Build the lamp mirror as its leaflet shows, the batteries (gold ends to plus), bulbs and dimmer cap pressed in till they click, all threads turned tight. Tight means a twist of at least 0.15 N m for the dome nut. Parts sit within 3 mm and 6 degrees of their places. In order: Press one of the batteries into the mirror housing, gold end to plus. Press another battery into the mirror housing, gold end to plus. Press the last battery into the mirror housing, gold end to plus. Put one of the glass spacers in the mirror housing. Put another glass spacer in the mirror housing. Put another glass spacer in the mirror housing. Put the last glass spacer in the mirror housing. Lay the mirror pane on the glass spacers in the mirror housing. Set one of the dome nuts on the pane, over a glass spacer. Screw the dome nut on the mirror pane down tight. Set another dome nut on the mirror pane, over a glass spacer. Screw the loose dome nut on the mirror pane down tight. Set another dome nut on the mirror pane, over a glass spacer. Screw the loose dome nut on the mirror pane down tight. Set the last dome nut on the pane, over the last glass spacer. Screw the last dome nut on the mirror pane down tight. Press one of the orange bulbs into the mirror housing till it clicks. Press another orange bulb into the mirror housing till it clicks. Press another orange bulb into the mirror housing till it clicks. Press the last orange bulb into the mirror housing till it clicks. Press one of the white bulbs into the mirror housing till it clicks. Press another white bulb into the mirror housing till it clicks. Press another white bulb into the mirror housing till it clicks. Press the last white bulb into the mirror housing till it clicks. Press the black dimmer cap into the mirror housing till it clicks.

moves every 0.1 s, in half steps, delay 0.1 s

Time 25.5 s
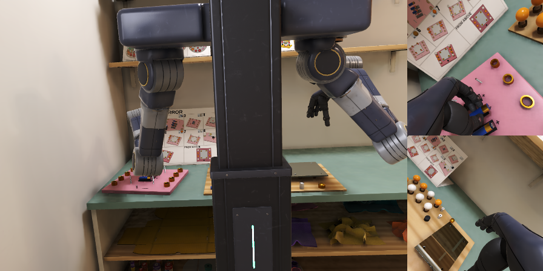C511 R600547547497599514479486597096t515488623i521606624m504606625r487607622l472604602e621552458 L433594579495598480477479405008t515465624i524442626m506442625r490458556l478458551e445563495

hold
L500498498
hold
L500502498
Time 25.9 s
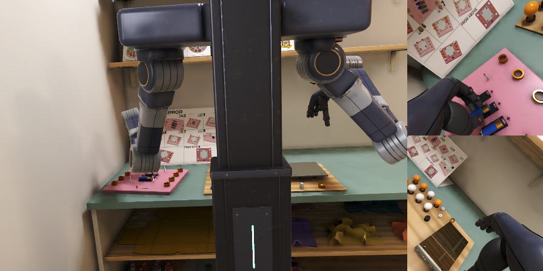C511 R600547546497599514479486597096t515488623i521606624m504606625r487607622l472604602e621552458 L429594580495598480478480405008t515465624i524442626m506442625r490458556l478458551e444562497

L502518500
L502532500
L502530498
L500520498500500500500
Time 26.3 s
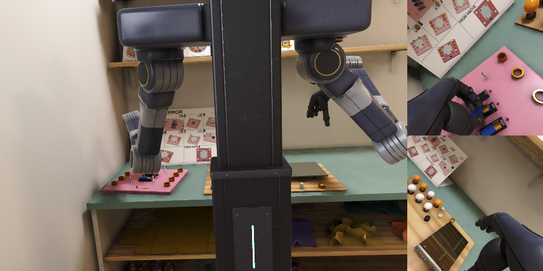C511 R600547546497599514479486597096t515488623i521606624m504606625r487607622l472604602e621552458 L429598581495598480478480405008t515465624i524442626m506442625r490458556l478458551e445563496

L500516498
L500514498
L500516498
L500518498
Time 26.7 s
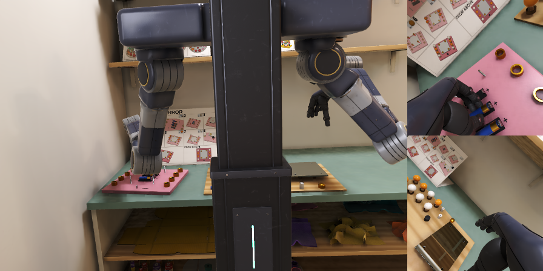C511 R600547546497599514479486597096t515488623i521606624m504606625r487607622l472604602e621552458 L429601581495598480478480405008t515465624i524443626m506442625r490458556l478458551e445563495

hold
L500514496
hold
hold
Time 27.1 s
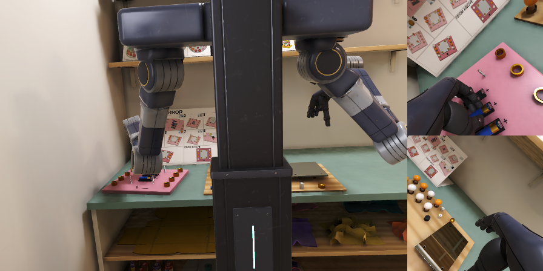C511 R600547546497599514479486597096t515488623i521606624m504606625r487607622l472604602e621552459 L430602581495598481478480405008t515466624i524444625m506443625r490458556l478458551e445563495

Lm499508496r499499500e489498493
Le475496489
Le468494487
Le465492488
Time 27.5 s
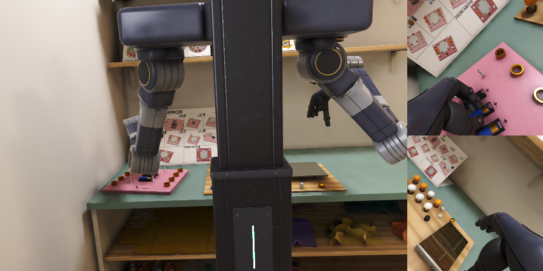C511 R600547546497599514479486597096t515488623i521606624m504606625r487607622l472604602e621552459 L430602581495598481478480405008t515467624i524444625m505443624r490457556l478458551e440562494

Le465490488
Le463488488
L500514496e463486490
Le463484490
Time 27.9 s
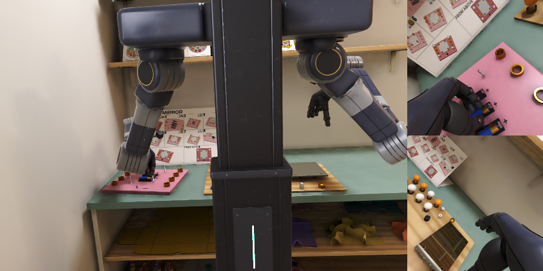C511 R600547546497599514479486597096t515488623i521606624m504606625r487607622l472604602e621552459 L430602581495598481478480405008t515467624i524444625m505443624r490457556l478458551e434560492

Le461480490
Le459478492
Le459474494
Le459472496
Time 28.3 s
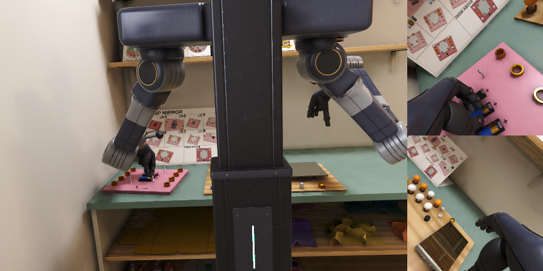C511 R600547546497599514479486597096t515488623i521606624m504606625r487607622l472604602e621552459 L430602581495598481478480405008t515467624i524444625m505443624r490457556l478458551e425555490

Le468476497
hold
hold
hold
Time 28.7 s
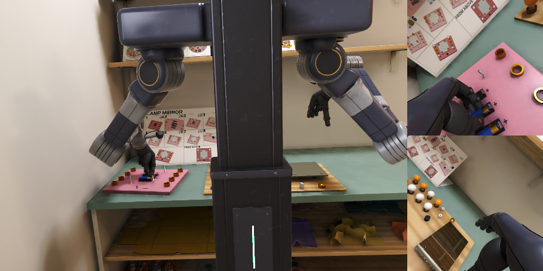C511 R600547546497599514479486597096t515488623i521606624m504606625r487607622l472604602e621552459 L430602581495598481478480405008t515467624i524444625m505443624r490457556l478458551e418550490

L500508496t502486496i499506498m500504498
L500504498t500501500i500501500m500501500
L500500498t500502500i500499500m500499500
L500498498t500502500i500497500m500497500
L500494496t500503500i500496500m500496500
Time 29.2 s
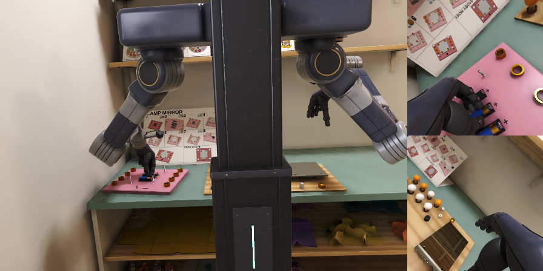C511 R600547547497599514479486597096t515488623i521606624m504606625r487607622l472604602e621552459 L430602581495598480478479405012t514469625i524443625m505442625r490457556l478458551e418550490

L503486494t500499500i500499500m500499500
L515466488t500503500i500494500m500495500r500501502l500501501
L534450478502498498500i500494500m500495500r500503504l500501503
L559460464506496499500r500502507l500501503
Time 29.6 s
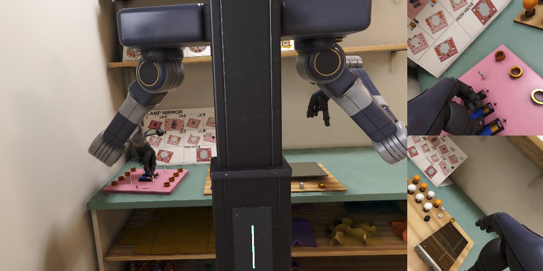C511 R600547546497599514479486597096t515488623i521606624m504606625r487607622l472604602e621552458 L431598580495598480478480405015t514470625i524440625m505440625r490457556l478459551e418550489

L581478451508494499500t501501500m501497501l501501506e524532459
L593490444508494499500r500500504l501500504e536536456
L592498442506494499500r500501503l500500503e548540455
L593500444506494497500r500500502l500500502e558540456
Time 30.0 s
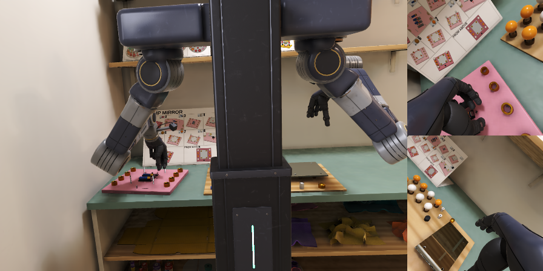C511 R600547546497599514479486597096t515488623i521606624m504606625r487607622l472604602e621551458 L447592571497599485481485403023t515473624i524435625m506434625r490459563l478460557e423557481

L593500444508494497500r500500502e563540453
L593500444508494499500e569536451
L593500444508496499500e565526453
L593498446508496499500l501501501e523508467
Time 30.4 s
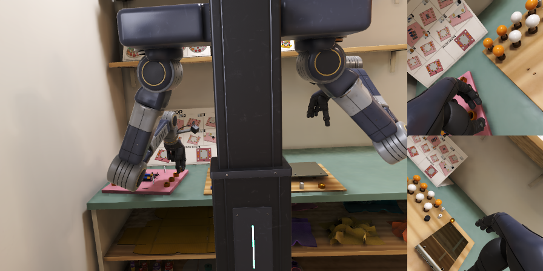C511 R600547546497599514479486597096t515488623i521606624m504606625r487607622l472604602e621552459 L468593559498600491486491401024t515473624i524435625m506434625r490460566l478460559e438565469

L591498446508494499500e471488495
L590500442506494497500e459484514
L588502442506496497500e477492529
L577502452504496498500e503502526
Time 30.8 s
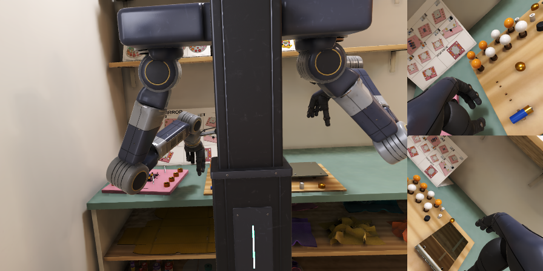C511 R600547546497599514479486597096t515488623i521606624m504606625r487607622l472604602e621551458 L489592548499600498490498400024t515473624i524435625m506434625r490460566l479461560e436565467

L561500464e520508514
L532500479500500500500e519506504
hold
L498500498
